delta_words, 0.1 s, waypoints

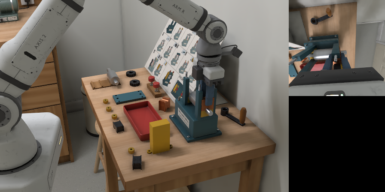R 175 556 953, 0 100 0, 32 0 -95, 26. Base. Camera 1551, -1 49 87, 100 3 0

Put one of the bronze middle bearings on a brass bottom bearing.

R up 1 near 1 tipaway 0 open 8 B501500500
